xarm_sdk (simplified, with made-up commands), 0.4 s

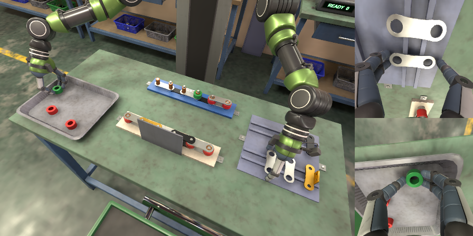R 374 -564 868, 0 0 -100, -97 25 0, 28, tips 0 -23 145, 12 22 146, -12 22 146. L 554 308 863, -2 0 -100, 97 -23 -2, 97, tips 0 58 145, 12 -57 147, -12 -57 147. Base. Camera 884 43 1439, -62 -9 -78, -18 98 2
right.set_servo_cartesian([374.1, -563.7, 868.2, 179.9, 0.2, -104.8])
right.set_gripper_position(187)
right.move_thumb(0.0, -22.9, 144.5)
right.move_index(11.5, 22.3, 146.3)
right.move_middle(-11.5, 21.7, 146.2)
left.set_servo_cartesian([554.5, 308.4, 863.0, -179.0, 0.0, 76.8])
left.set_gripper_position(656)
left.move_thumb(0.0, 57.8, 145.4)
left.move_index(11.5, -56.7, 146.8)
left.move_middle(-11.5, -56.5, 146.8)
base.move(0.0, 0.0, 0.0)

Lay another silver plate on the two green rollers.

right.set_servo_cartesian([379.2, -500.4, 908.4, 179.8, 0.1, -96.2])
right.set_gripper_position(88)
right.move_thumb(0.0, -14.4, 142.8)
right.move_index(11.5, 14.8, 144.4)
right.move_middle(-11.5, 14.8, 144.4)
left.set_servo_cartesian([554.4, 308.5, 863.0, -179.0, 0.1, 76.8])
left.set_gripper_position(659)
left.move_thumb(0.0, 57.2, 145.3)
left.move_index(11.5, -56.4, 146.7)
left.move_middle(-11.5, -56.7, 146.7)
base.move(-0.1, -0.1, 0.0)
